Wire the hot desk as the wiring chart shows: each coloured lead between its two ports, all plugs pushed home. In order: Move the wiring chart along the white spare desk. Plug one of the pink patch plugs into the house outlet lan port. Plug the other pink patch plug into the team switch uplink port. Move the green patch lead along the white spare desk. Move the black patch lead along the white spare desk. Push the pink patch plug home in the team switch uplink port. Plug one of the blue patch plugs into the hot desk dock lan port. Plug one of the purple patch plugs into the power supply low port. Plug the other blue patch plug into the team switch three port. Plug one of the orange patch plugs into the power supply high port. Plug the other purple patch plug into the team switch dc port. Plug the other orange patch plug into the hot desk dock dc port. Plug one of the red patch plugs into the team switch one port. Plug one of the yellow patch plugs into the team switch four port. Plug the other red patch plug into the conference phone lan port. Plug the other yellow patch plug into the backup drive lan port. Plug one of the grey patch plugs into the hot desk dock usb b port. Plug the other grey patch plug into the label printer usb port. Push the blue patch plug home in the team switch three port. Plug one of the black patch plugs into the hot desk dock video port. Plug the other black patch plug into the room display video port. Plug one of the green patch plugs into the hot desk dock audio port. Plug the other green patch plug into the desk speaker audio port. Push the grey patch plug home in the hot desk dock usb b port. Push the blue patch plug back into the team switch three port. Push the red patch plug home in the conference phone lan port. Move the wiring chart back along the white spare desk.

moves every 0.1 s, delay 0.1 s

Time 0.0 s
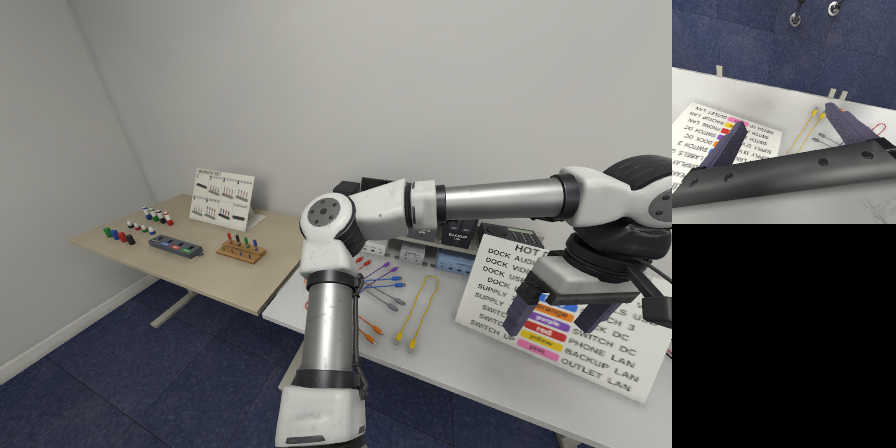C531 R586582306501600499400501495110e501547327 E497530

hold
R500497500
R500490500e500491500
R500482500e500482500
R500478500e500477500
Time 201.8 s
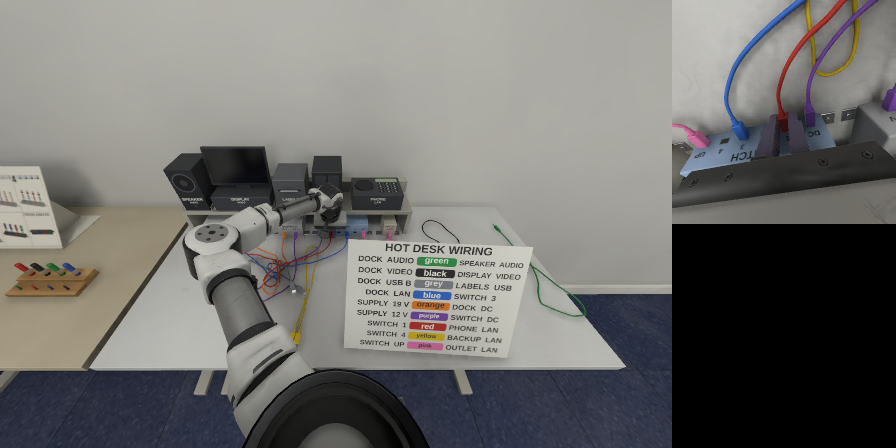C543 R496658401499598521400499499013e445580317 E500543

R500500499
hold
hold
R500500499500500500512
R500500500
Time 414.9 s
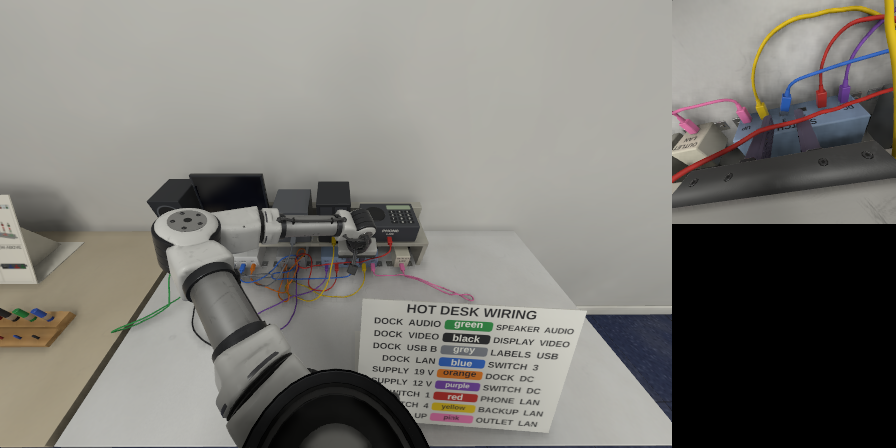C543 R517655366500597523400499502030e440569312 E500543

R498516498500511500500
R498517498500510500497
R499515498500507500500
R499512499
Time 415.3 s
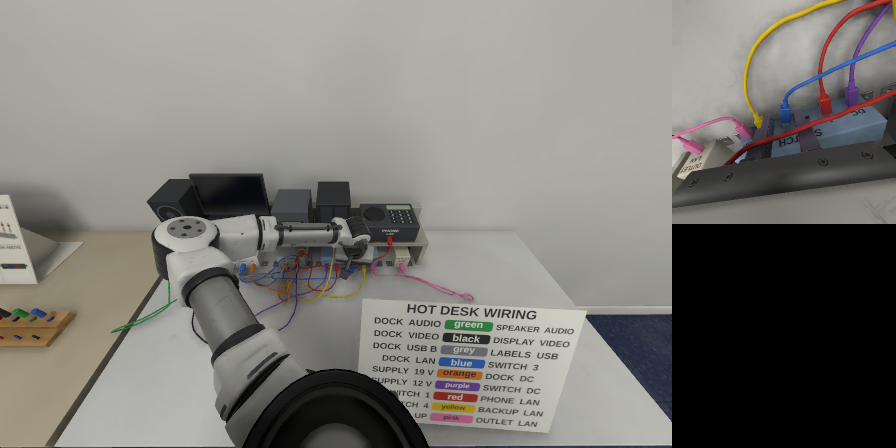C543 R516662365503597523401500516030e439573311 E500543

R500507500
Re501498501
hold
R500500500500500500473
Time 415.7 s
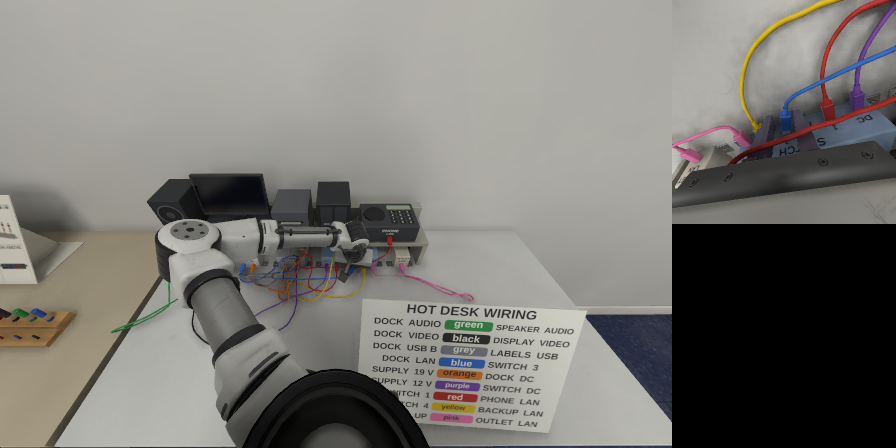C543 R516663365503597523401500516027e439574311 E500543

hold
hold
hold
hold
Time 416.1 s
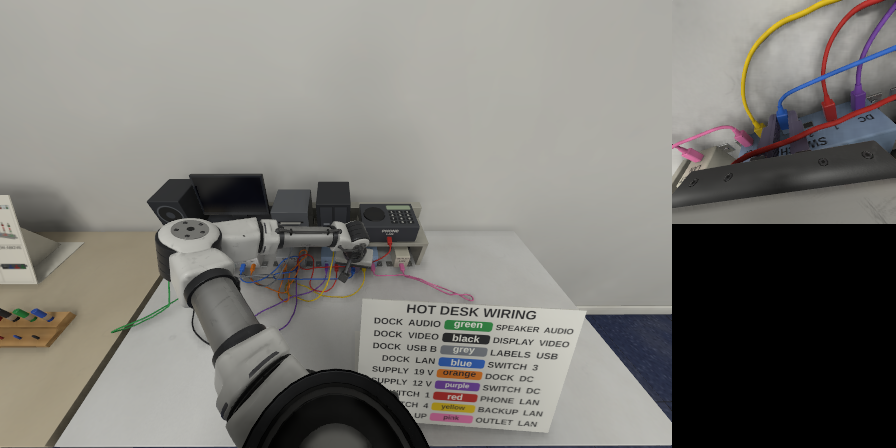C543 R516663365504597523401500517013e439573312 E500543

hold
R500500500
hold
R501500500
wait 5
R501500501
hold
R501500500
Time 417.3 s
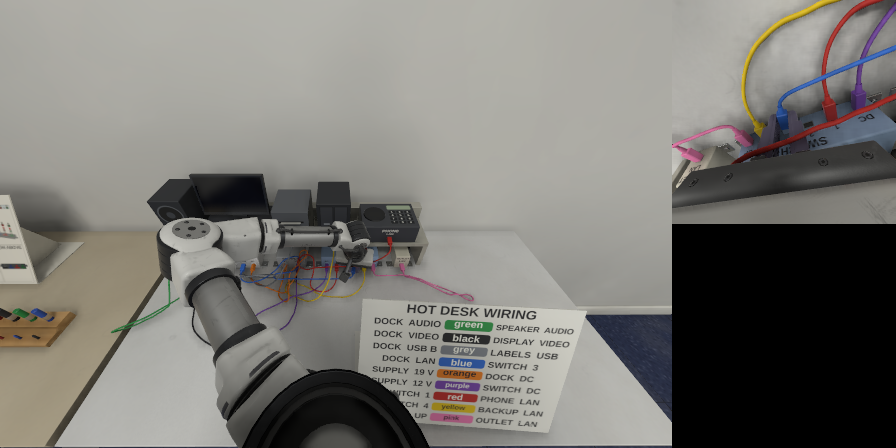C543 R517663365503597522401500516013e440573312 E500543

hold
R501500500
hold
R502500500501495500500
R503500500501491500500
R504500500500489500500
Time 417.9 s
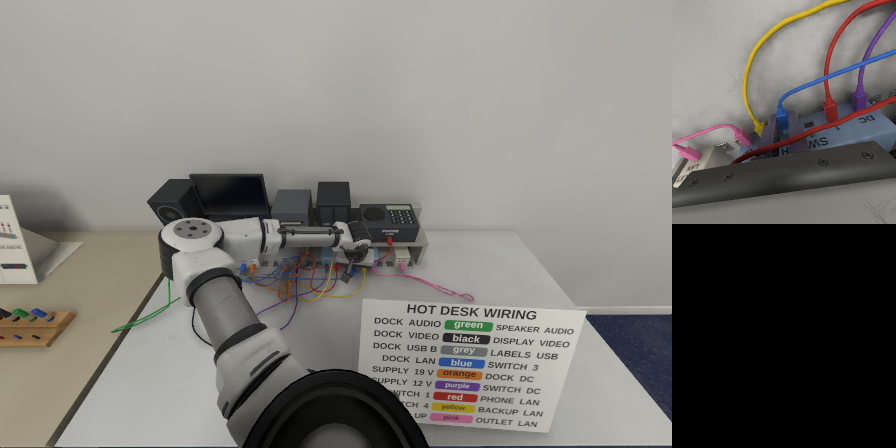C543 R517663365502597523401499511013e440574312 E500543

R504500500500489500500
R503500500500493499500
R502500500500497499500
hold
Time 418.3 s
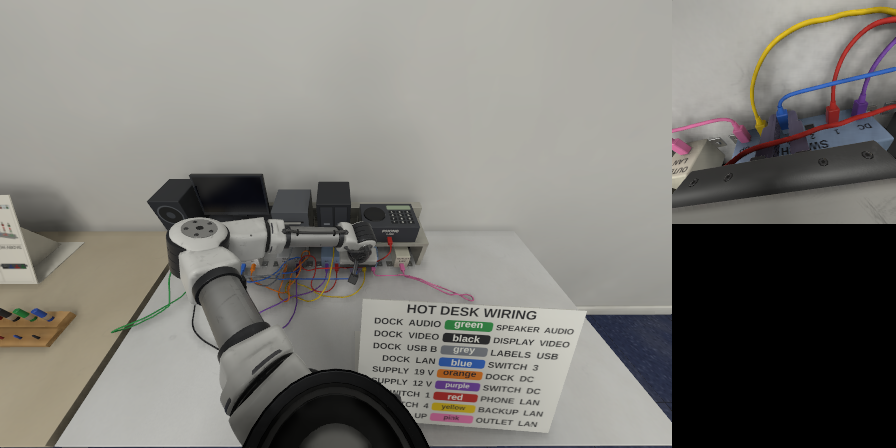C543 R518663364499597523400499499013e442575314 E500543

hold
R501500504
R501500508
R501500511
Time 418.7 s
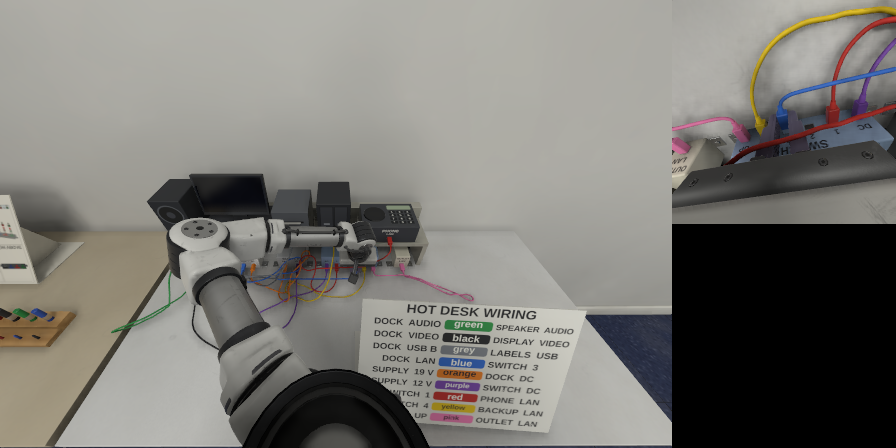C543 R518663366499597523400499499013e442575314 E500543

R502500512e505498504
R502500511
R501500511
R501500511
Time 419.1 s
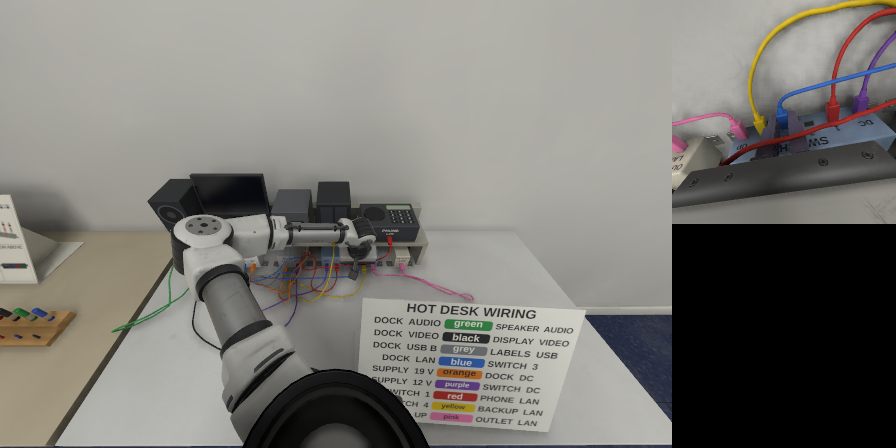C543 R518663367498598521400499499013e443574315 E500543

hold
R501500508
R501500505
R501500503
R502500502
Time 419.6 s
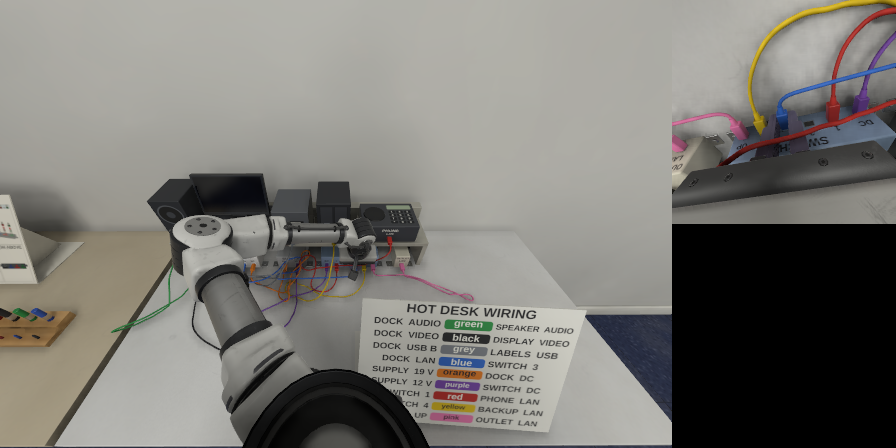C543 R518663367499598522400499499013e443574315 E500543

hold
hold
R501500504499500499500
R501499507498500499500
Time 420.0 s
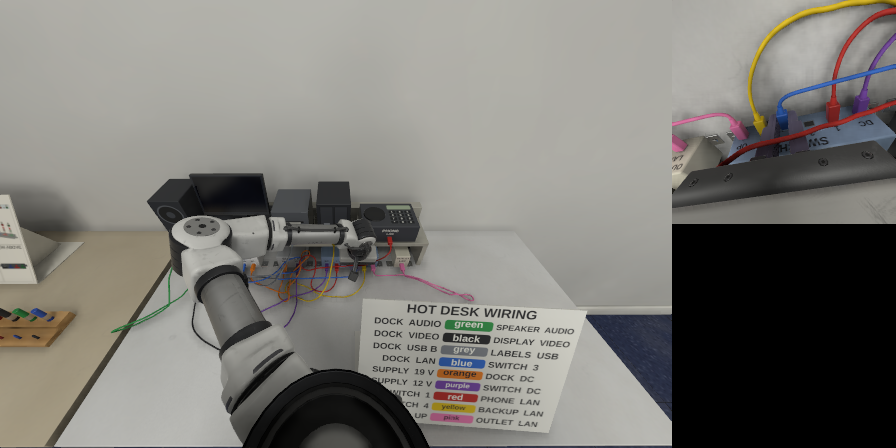C543 R518663366499597523400499499013e443574315 E500543

R501499509498500500500
R502500510499500500500
hold
R501499510499500500500
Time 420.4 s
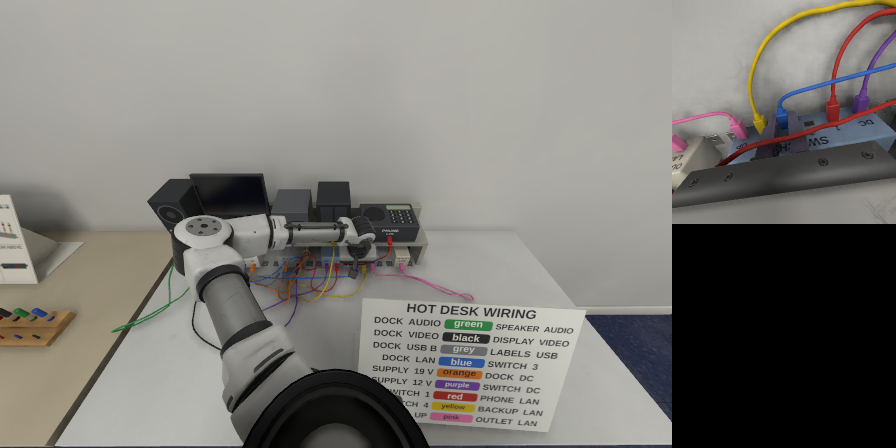C543 R518663367499598520400499499013e443575315 E500543

R501499509500500500500
R501500509502500500500
R501500509504500500500
R502500509506500500500
R502500508506500500500
